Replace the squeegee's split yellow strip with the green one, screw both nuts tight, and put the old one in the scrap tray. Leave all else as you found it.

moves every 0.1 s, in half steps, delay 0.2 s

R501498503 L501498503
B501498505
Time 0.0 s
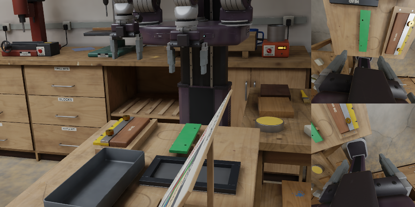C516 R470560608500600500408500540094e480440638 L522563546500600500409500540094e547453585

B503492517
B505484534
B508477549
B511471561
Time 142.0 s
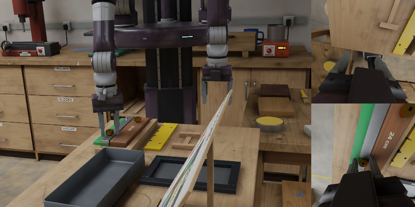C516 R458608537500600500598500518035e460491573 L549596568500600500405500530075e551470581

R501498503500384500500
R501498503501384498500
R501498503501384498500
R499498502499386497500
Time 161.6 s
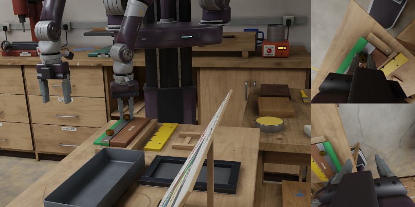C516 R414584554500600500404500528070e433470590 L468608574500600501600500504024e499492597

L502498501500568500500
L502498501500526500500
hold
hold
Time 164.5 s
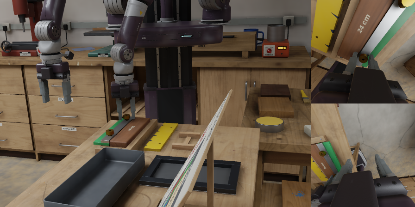C516 R414584554500600500404500528070e433470590 L469608573500600500401500484035e499492597

L501498503498384499500
L501498503498386499500
L504498502500386500500
L504498502500392500481
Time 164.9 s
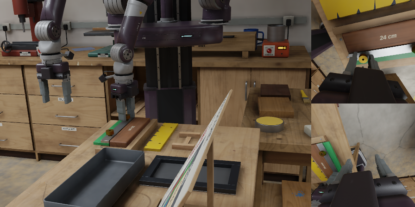C516 R414584554500600500404500528070e433470590 L468608573500600500445500416035e499492597

L501498503500432500500
L500500504500476500500
hold
hold
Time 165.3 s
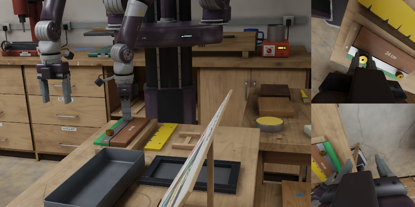C516 R414584554500600500404500528070e433470590 L469608573500600500504500400024e499492597

L500500504500500500490
hold
hold
L501500503500548500500
L501500503500594500500
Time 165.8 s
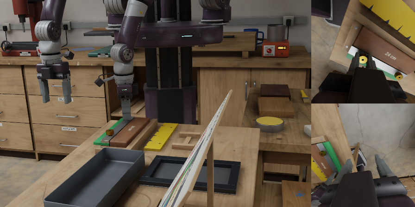C516 R414584554500600500404500528070e433470590 L469608573500600500505500400024e499492597

L500500504500616500500
L500500504500616500500
L500500504502616501500
L502500505502618501500
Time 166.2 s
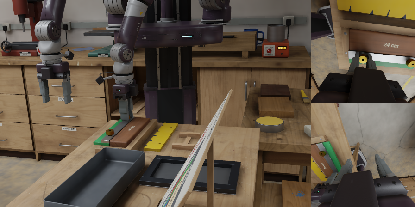C516 R414584554500600500404500528070e433470590 L469608573500600500454500411024e499492597

L502500505502618501500
L502500505502616501500
L502500505502618501500
L502500505502616501500
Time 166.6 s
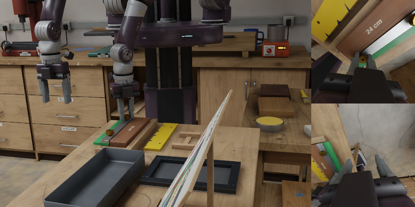C516 R414584554500600500404500528070e433470590 L468608573500600500403500474024e499492597

L504500506502616501500
L504500506502618501500
L504500506502618501500
L504500506502618501500
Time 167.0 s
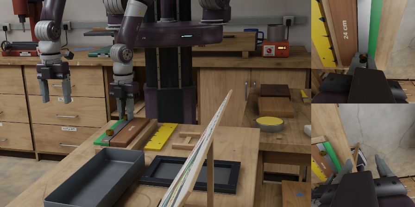C516 R414584554500600500404500528070e433470590 L468608573500600500416500554024e499492597

L505500504502616501500
L505498504502616501500
L505498504500616500500
L505498504500618500500
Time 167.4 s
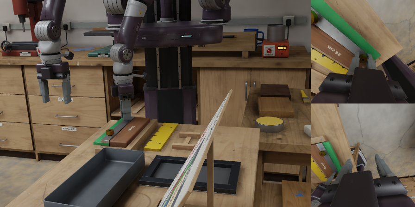C516 R414584554500600500404500528070e433470590 L468608573500600500484500599024e499492598

L505498504500618500500
L505498502500618500500
L505498502500616500500
L504498502500616500500
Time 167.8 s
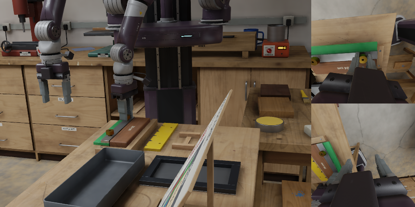C516 R414584554500600500404500528070e433470590 L468608573499600500562501578024e499492598

L504498502500616500500
L504498502500616500500
L504498502500616500500
L502498501500606500511
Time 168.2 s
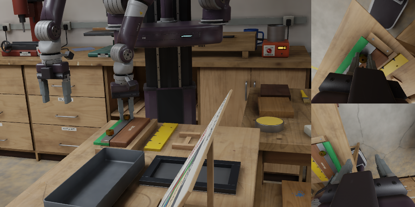C516 R414584554500600500404500528070e433470590 L468608574500600500600500506024e499492598

L501498503500566500500
L501498503500528500500
hold
hold
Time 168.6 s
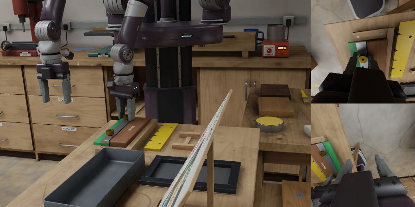C516 R414584554500600500404500528070e433470590 L468608574500600500580500440035e499493598

hold
L502498501500452500500
L502498501500406500500
L504498502500388500500
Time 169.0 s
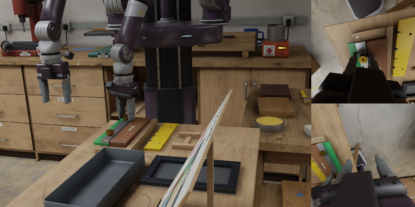C516 R414584554500600500404500528070e433470590 L468608574500600500580500441035e499493598

L503498503500386500500
L501498503500384500500
L501498503500386500500
L502498501501386498500
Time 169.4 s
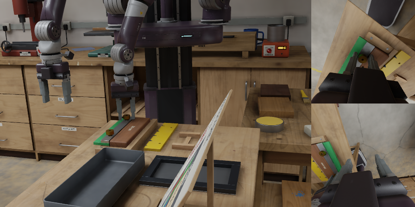C516 R414584554500600500404500528070e433470590 L468608574500600500598500517035e499492598

L504498502501384498500
L504498502498386499500
L503498503498386499500
L501498503500386500500
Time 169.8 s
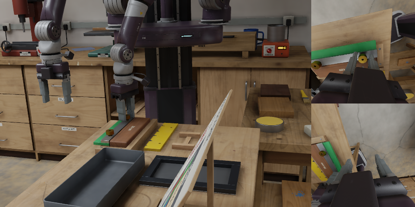C516 R414584554500600500404500528070e433470590 L469608573500600500553500585035e499493598

L502498501500386500500
L502500501500386500500
L501500503500386500500
L503498503500386500500
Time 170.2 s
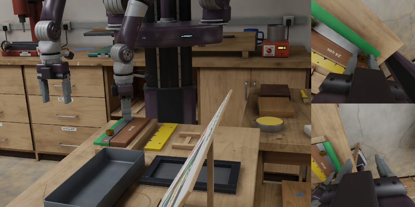C516 R414584554500600500404500528070e433470590 L468608573500600500473500596035e499493598

L503498503500386500500
L504498502500386500500
L502498501500386500500
L502498501500386500500
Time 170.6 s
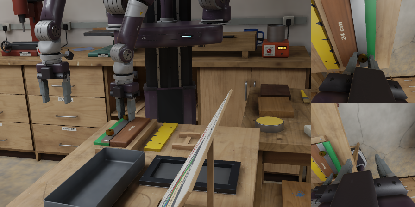C516 R414584554500600500404500528070e433470590 L468608574500600500411500545035e499493598

L501498503500384500500
L503498503500386500500
L501498503500386500500
L502498501500386500500
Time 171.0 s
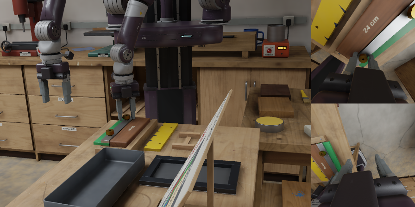C516 R414584554500600500404500528070e433470590 L468608574500600500407500464035e499493598

L502498501498386499500
L502498501498384499500
L501498503500394500481
L502498501500432500500
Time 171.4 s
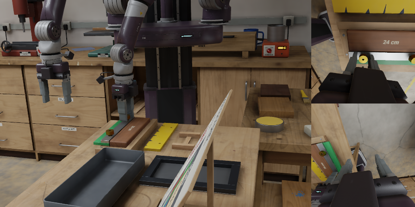C516 R414584554500600500404500528070e433470590 L468608573500600500464500407035e500493598

L502500501
hold
hold
hold
